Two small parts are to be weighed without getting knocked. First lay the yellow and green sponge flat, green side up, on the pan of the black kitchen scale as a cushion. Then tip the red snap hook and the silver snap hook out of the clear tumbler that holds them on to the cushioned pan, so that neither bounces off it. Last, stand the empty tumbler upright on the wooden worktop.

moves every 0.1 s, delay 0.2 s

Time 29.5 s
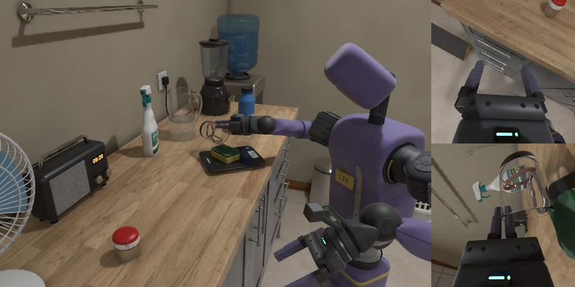C523 R505607538408510537505599487006e600615539 L534612360416554494493500600068e627599351

hold
hold
hold
hold
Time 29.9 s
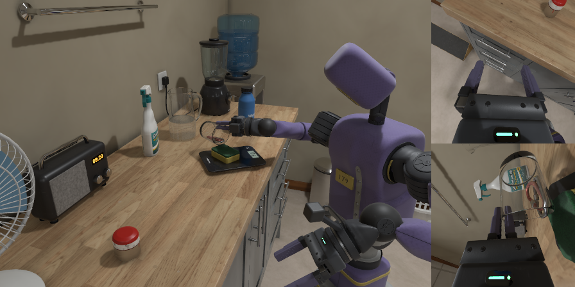C523 R505608537408508537504599489006e601616538 L534612360416554494493500600068e627599351

R501497498
hold
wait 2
R503497497504498502500
R504497495508497504500e504496501
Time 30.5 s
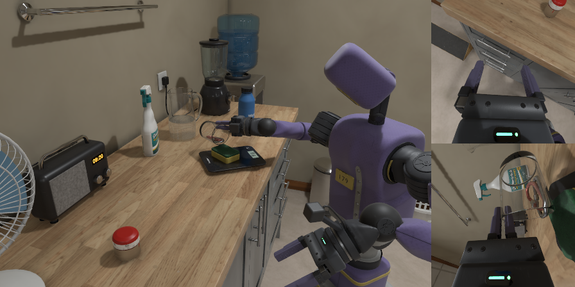C523 R505607537408508537504599489006e600616539 L534612360416554494493500600068e627599351

R504500495508498505500e504498500
R504502495508499505500e503503498
R505501496507500506500e501506496
R505500496506500506500e501505497
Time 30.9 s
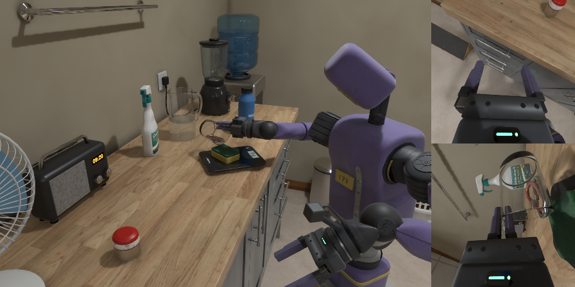C523 R506607535406501535500600497006e602616538 L534611360416554494493500600068e627599351

R503499497505500504500e500503499
R503499498504500503500
R503499498504500503500e499500500
R503499498504500503500
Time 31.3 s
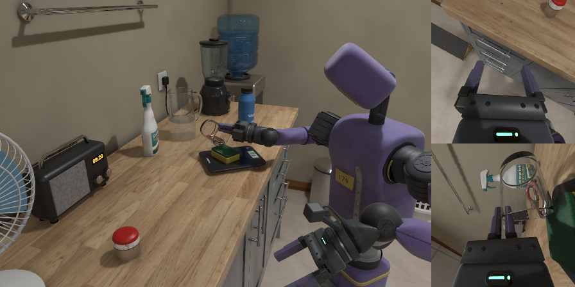C523 R507608534407490535492599507006e604618537 L534612360416554494493500600068e627599351

R502498498504500503500e498498502
R502498498503500503500
R503499498503500502500e498497502
R503499499503500502500e497496502
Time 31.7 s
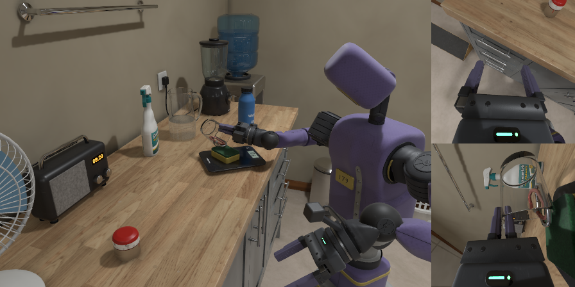C523 R508608533407485534489599512006e604617537 L534612360416554494493500600068e627599351

R502498499503500503500e496497502
R502498499
R502499499501500501500
hold
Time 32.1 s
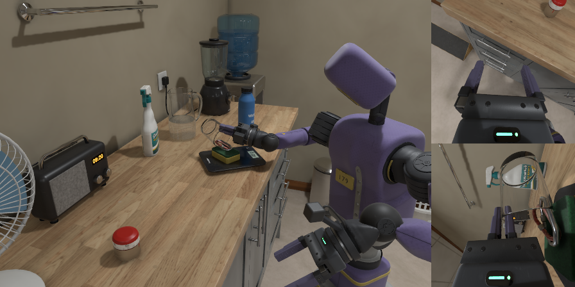C523 R508608532408481534486598516006e604616538 L534612360416554494493500600068e627599351

hold
R498498504e495495504
R495498509e492492505
R493498511
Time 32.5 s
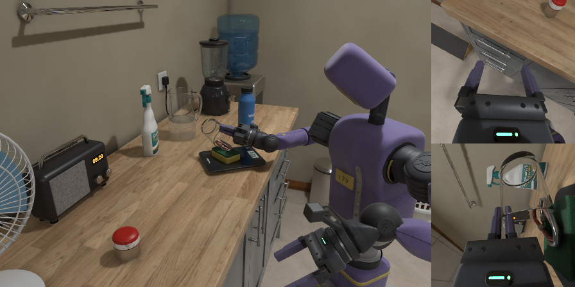C523 R508608532408481533485598516006e604615538 L534612360416554494493500600068e627599351

R492498512
R491498513
R491497514
R491496514
